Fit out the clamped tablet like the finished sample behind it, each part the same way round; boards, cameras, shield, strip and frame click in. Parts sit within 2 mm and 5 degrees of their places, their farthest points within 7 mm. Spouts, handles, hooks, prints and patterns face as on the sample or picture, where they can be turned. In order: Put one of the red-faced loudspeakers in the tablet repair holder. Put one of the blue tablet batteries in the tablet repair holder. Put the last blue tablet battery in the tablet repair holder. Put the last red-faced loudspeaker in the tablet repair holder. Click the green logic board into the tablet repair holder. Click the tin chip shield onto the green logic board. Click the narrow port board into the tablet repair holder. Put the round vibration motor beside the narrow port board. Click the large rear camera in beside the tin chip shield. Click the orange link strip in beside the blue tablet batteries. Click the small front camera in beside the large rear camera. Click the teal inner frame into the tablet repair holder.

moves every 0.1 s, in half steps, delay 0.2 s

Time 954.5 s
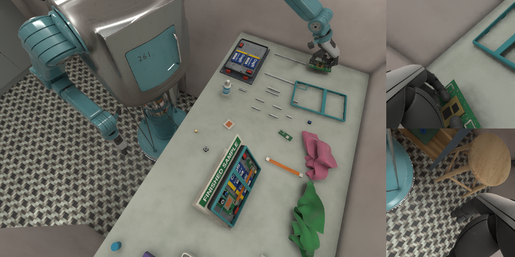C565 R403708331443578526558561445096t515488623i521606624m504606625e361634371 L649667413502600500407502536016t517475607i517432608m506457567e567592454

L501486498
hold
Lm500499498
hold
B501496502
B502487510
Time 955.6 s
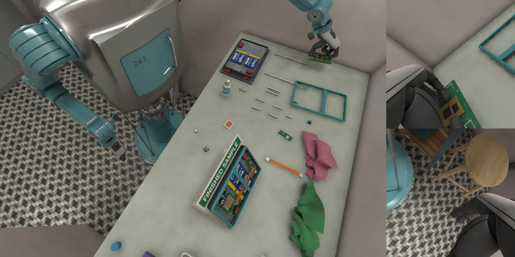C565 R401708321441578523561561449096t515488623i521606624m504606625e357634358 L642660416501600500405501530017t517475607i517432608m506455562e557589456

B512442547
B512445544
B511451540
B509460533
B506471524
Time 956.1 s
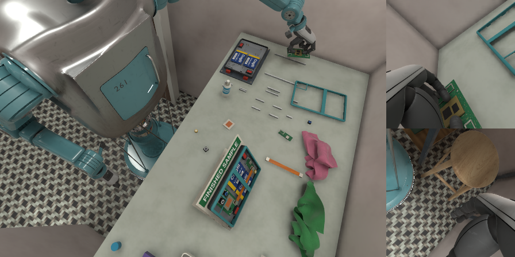C565 R398708287438578512569561460096t515488623i521606624m504606625e348634317 L618659423502600500401502513017t517475607i517432608m506455562e528589448

B503483514
hold
hold
hold
hold
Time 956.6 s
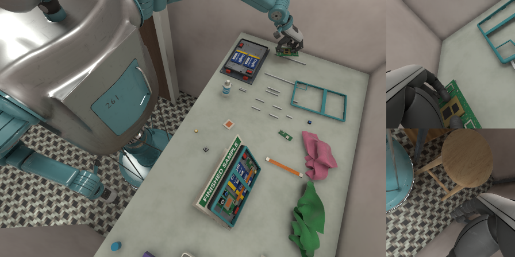C565 R399708272438578507572561466096t515488623i521606624m504606625e347634297 L608660425502600500400502505017t517475607i517432608m506455562e516589442

hold
hold
hold
L480500510500508500500
L457500521500516500500
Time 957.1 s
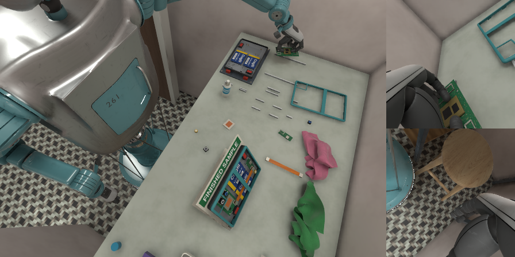C565 R399708272438578507572561466096t515488623i521606624m504606625e347634298 L608660426502600500400502505017t517475607i517432608m506455562e517589443

L431500536500524500500
L415498544500532500500
L404498548500536500500
L403500547499536502500
L411508543499534502500
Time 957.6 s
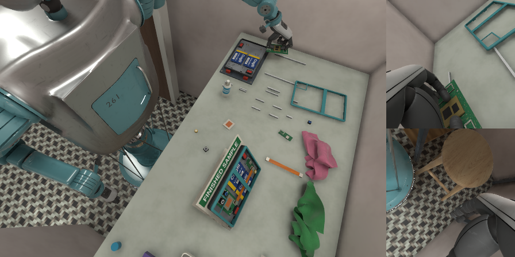C565 R399708272438578507572561466096t515488623i521606624m504606625e347634298 L595660432502600500402502522017t517475607i517432608m506455562e506585454

L425516537497528500500
L452526524499518502500
L479530512500510500500
L495520504500504500500
hold
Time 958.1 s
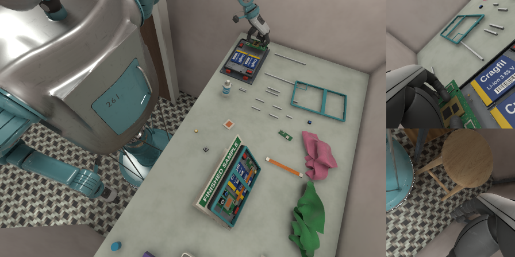C565 R399708272438578507572561466096t515488623i521606624m504606625e347634298 L575662442502600499411502546017t517475607i517432608m506455562e492580463

hold
hold
L500508497
L496514495
L497516498
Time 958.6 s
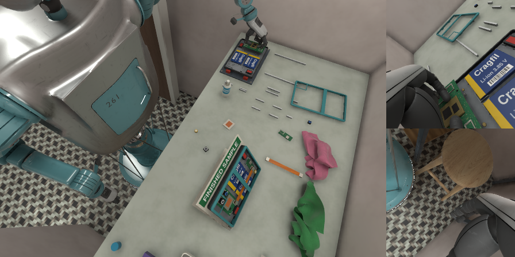C565 R399708272438578507572561466096t515488623i521606624m504606625e347634298 L574666443502600499412502548017t517475607i517432608m506455562e493580463

L498514499
L500512500
L500510500
L500508500
hold
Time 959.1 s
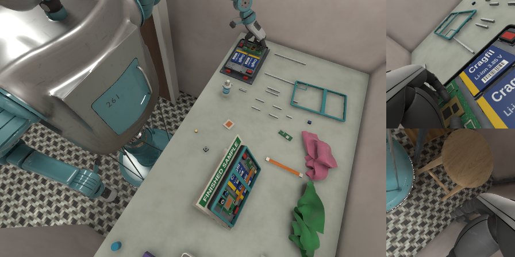C565 R399708272438578507572561466096t515488623i521606624m504606625e347634298 L573669442502600499412502548017t517475607i517432608m506455562e494581462

L500502500
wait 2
L500506500500500503500t501494498i501508497m500500501
L498512499t501492497i501509496
L497516500
L496520499502502504500
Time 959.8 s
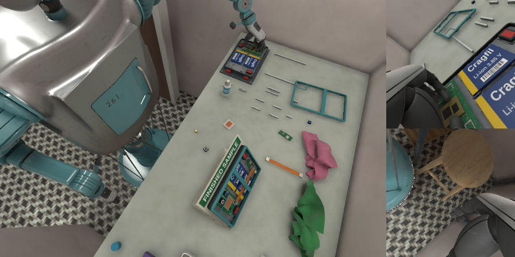C565 R399708272438578507572561466096t515488623i521606624m504606625e347634298 L573670442501600499412501548017t517475607i517432608m506455563e495582462

L496524499
L496528499
hold
L494526501502500504500
hold
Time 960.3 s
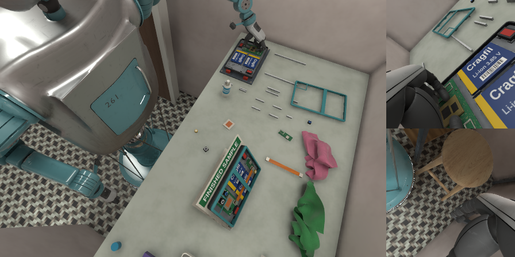C565 R399708272438578507572561466096t515488623i521606624m504606625e347634298 L573671442501600500412501548017t517475605i517431606m506455563e495582461

hold
hold
L498512499
L500502500t500494499i501507499
L500500500t500498499i500503499
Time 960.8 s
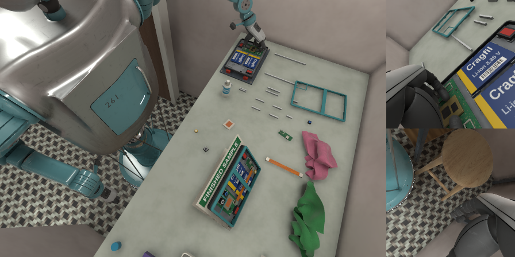C565 R399708272438578507572561466096t515488623i521606624m504606625e347634298 L573671442500600501412500548017t517475605i517431606m506455563e496582461

L500500500t500500499i500499499
Lt500502499i500498499
Lt500503499i500498500
Lt499504500i499497501m500501502
Lt499503501i499497501m500501505
Lm500501507
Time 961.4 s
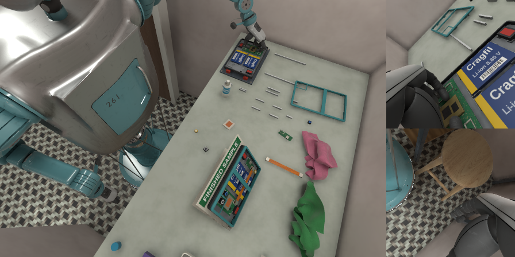C565 R399708272438578507572561466096t515488623i521606624m504606625e347634298 L573671442499600501412499548019t517477605i517430606m506455563e495582461

Li500498501
hold
L501498498i499498501
L501480498
L500456500i499497500
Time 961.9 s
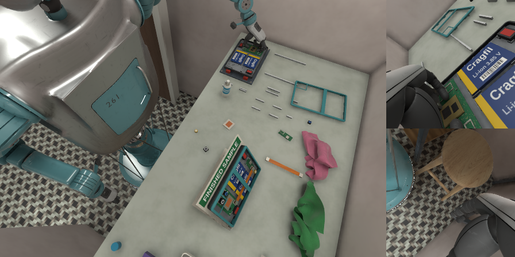C565 R399708272438578507572561466096t515488623i521606624m504606625e347634298 L573671442499600501412499548023t516480606i517428607m506456570e495582461

L500428500
L501408496e467482518
L503398480500502500500t500501500m500500501e469488515
L502408464i500501500m500500502e478488509
L500438436500504500500m500500503
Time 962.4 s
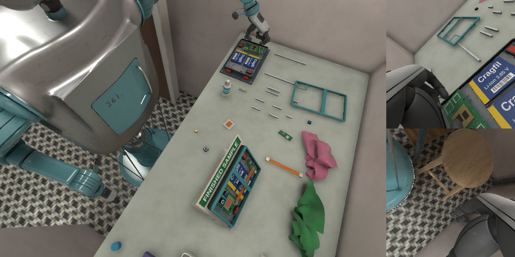C565 R399708272438578507572561466096t515488623i521606624m504606625e347634298 L573657442499600501412499548024t516480606i516425607m506456570e490578464

L501470408498506499500
L503490392497508500500
L504498391499508502500m500500501
L503502392500508500500
L501502391498506499500
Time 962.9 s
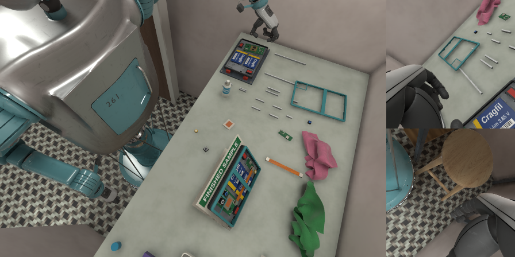C565 R399708272438578507572561466096t515488623i521606624m504606625e347633298 L574642423500600500415500552025t516481606i516426607m506456573e490577464

L502500390498506499500
L501500391498508499500
L493500392500508500500
L481500394500508500500
L464498401498508499500
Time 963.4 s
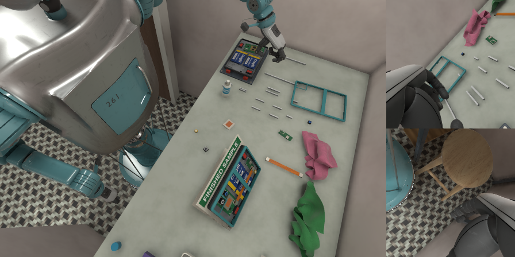C565 R399708272438578507572561466096t515488623i521606624m504606625e347633298 L575643394500600500418500558025t516481606i516426607m506456574e503582457

L445500409498508499500
L432500417498508499500
L427500421500508500500e523506475
L426500422500508500500
L426500422498508499500
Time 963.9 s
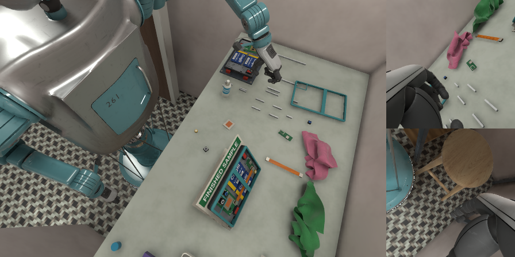C565 R399708272438578507572561466096t515488623i521606624m504606625e347633298 L564642368501600499423501563025t516481606i516426607m506456574e511586449

L424504421499508502500
L427508424499508502500
L439534435500506500500
L451564451500504500500
L471578471e510536470
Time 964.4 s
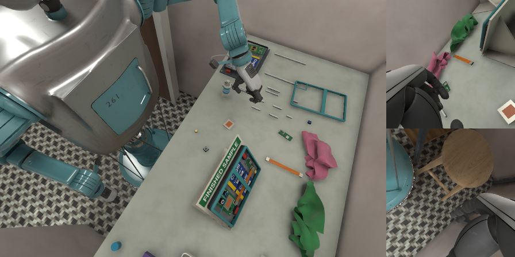C565 R399708272438578507572561466096t515488623i521606624m504606625e347633298 L544643347501600499427501569025t516481606i516426607m506456574e520591438

L490578490
L498564499
L499546502
L500524500
hold
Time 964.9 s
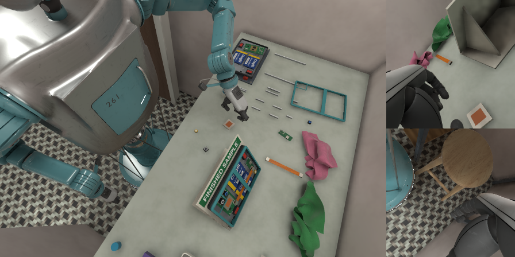C565 R399708272438578507572561466096t515488623i521606624m504606625e347634298 L537661340501600499428501570025t516481606i516426607m506456574e522600431

hold
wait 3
L500498503
hold
hold
hold
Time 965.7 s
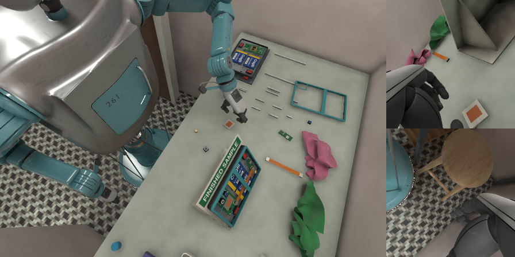C565 R399708272438578507572561466096t515488623i521606624m504606625e347634298 L537664341501600499428501570025t516481606i516426607m506456574e521601431

L500478500
L502452501
L507426508500496500500
L515412516500488500500
L531428533500478500500
L544456548500468500500
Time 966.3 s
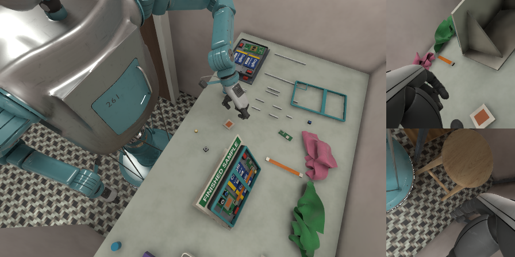C565 R399708272438578507572561466096t515488623i521606624m504606625e347634298 L538655341501600499428501569025t516481606i516426607m506456574e522597432

L549480554502462501500e489478524
L551494555502460501500
L551500555500460500500
L551502555500460500500
L551500555500462500500
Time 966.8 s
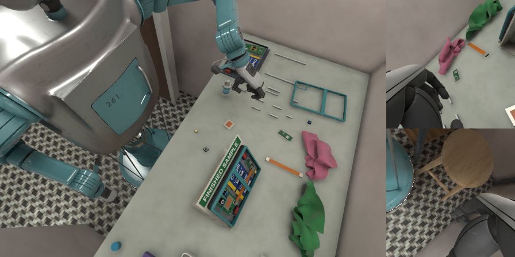C565 R399708272438578507572561466096t515488623i521606624m504606625e347634298 L547644352501600499413501549025t516481606i516426607m506456574e519591438

L551500555501462498500
L551500555501462498500
L549500554501462498500
L548500556500462500500
L544500558500462500500
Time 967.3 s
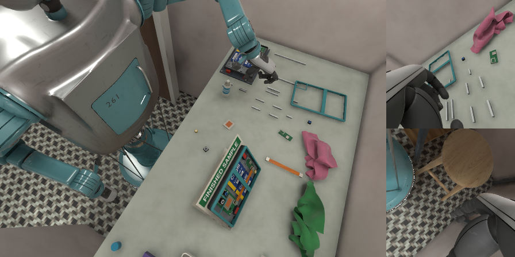C565 R399708272438578507572561466096t515488623i521606624m504606625e347634298 L562644368501600500401501512025t516481606i516426607m506456574e517590442

L538500563501460498500
L528500566501460498500
L519500572500462500500
L509500579500462500500
L501500583500462500500
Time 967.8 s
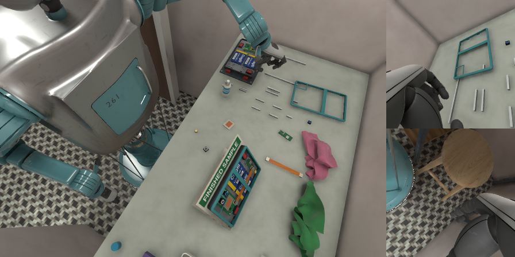C565 R399708272438578507572561466096t515488623i521606624m504606625e347634298 L572644383501600500402501479025t516481606i516426607m506456574e515589444

L498500583502462501500
L497500585503462500500
L497500585501460498500
L497500585500460500500
L498500583500462500500
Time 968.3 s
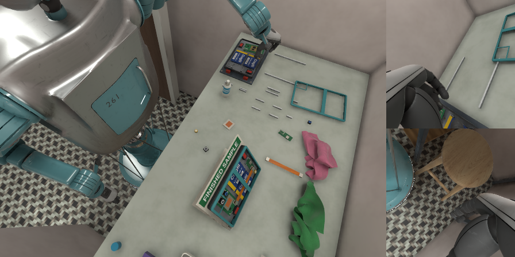C565 R399708272438578507572561466096t515488623i521606624m504606625e347634298 L574644406501600501418501443025t516481606i516426607m506456574e509586451

L500500584502462501500
L497502585502462501500
L497506585500462500500
L496514582500462500500
L498536566500470500500
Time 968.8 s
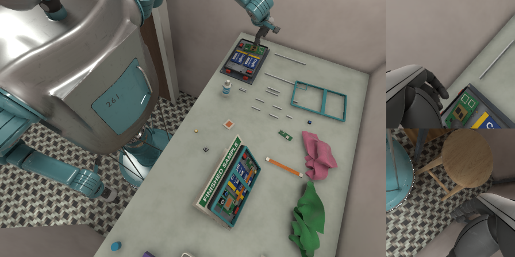C565 R399708272438578507572561466096t515488623i521606624m504606625e347634298 L573644429501600501443501418025t516481606i516426607m506456574e504583456

L499558544501480498500
L501558523503490500500
L500544507
L500524500500500500500
hold
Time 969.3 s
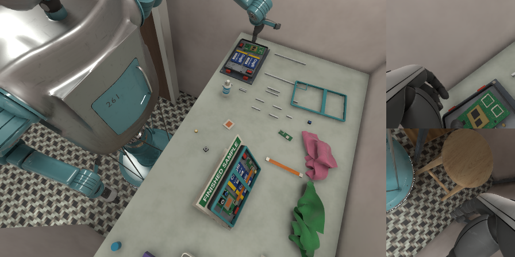C565 R399708272438578507572561466096t515488623i521606624m504606625e347634298 L572654444500600502464502407025t516481606i516426607m506456574e503584456

hold
hold
L504516498500500497500
L508534499498502496500
L510546497498502496500
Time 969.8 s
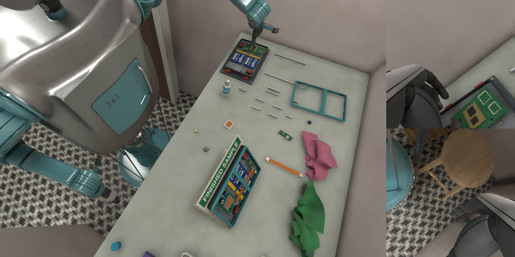C565 R399708272438578507572561466096t515488623i521606624m504606625e347634298 L572657444500600502464502407025t516481606i516426607m506456574e504585456

L510548497498502496500
L507542498
L503532500
L500518500
L500506500
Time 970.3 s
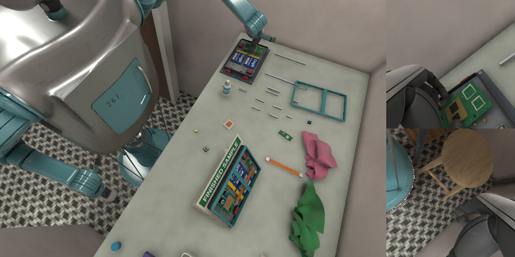C565 R399708272438578507572561466096t515488623i521606624m504606625e347634298 L574669443503600500463502407025t516481606i516426607m506456574e506589453

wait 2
L500502500i500501500
L500504500t500497500i500503500m500500498
Lt500496499i501504499m500500497
Lm500500497
Lt500496500i500503500m500500497
L500500500i500502500m500500497
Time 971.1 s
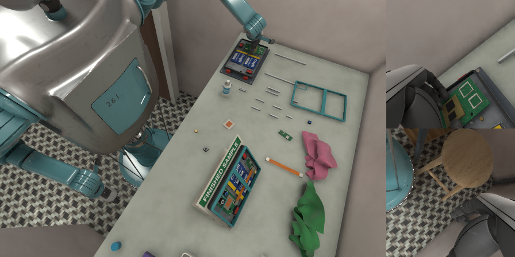C565 R399708272438578507572561466096t515488623i521606624m504606625e347634298 L575670443504600500463502407022t516479606i517428607m506456572e506590453

L500490500500502500500t500496500i500503500m500500497
L498480499502506501500t501496499m500500497
L497480498500510503500i501504499m500500497
L495486496502514504500i501505499m500500497
L497494498502514504500t500496499m500500497
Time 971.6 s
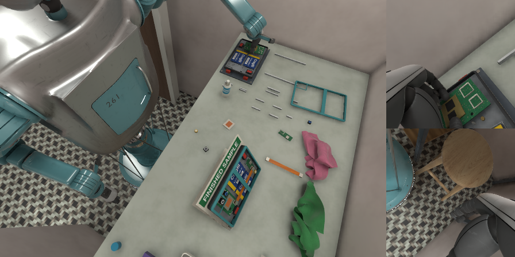C565 R399708272438578507572561466096t515488623i521606624m504606625e347634298 L574669443503600501461502408019t516477606i517429607m506456568e506589453

L498496499500510503500m500500497
L498498499
L498500499500502500500
L500500500
hold
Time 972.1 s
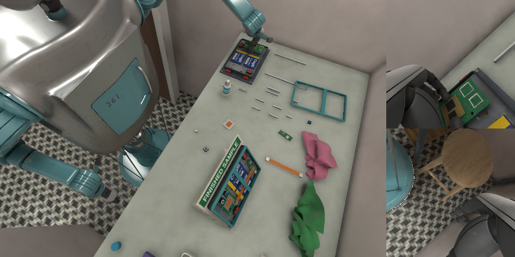C565 R399708272438578507572561466096t515488623i521606624m504606625e347634298 L573667443501600501452501412019t517477606i517430608m506456563e504587455

hold
L498502499498502496500
L498504499496502492500
L498508499
L500512500
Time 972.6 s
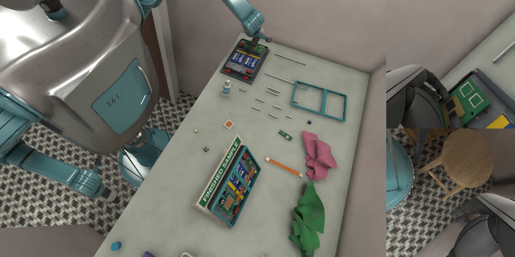C565 R399708272438578507572561466096t515488623i521606624m504606625e347634298 L573667443503600500451502413019t517477606i517430608m506456563e504587455

L500512500498500499500
L500510500
L500508500
L500506500
L500504500
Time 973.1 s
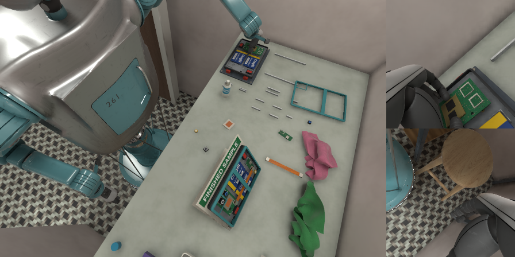C565 R399708272438578507572561466096t515488623i521606624m504606625e347634298 L573669443505600499451501413019t517477606i517430608m506456563e504587455

hold
hold
L498506499502500501500t500495499i501506498m500499500
L498510499502500504500t500492498i501508497
L498514499501500506500t500491498i501509497
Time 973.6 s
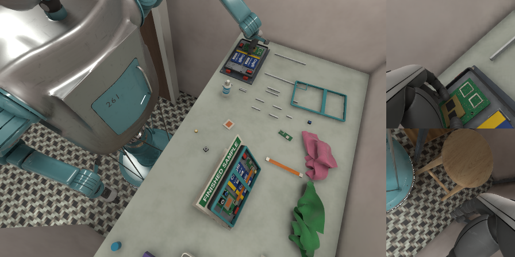C565 R399708272438578507572561466096t515488623i521606624m504606625e347634298 L573670442505600499451501413019t517477606i517430608m506456563e504588455

L497518500498500506500
L496524499498500506500
L496528499500502507500
L496528499501502506500
hold
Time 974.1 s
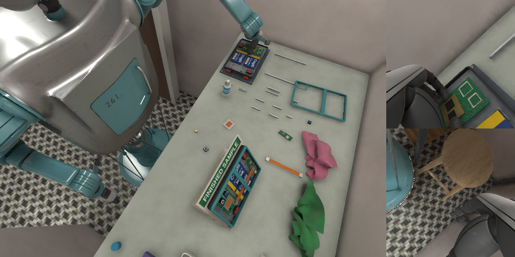C565 R399708272438578507572561466096t515488623i521606624m504606625e347633298 L573671442502600499451500413020t517477606i517429606m506455563e505589454

hold
L494528498
L494532498
L494534498
L494536498
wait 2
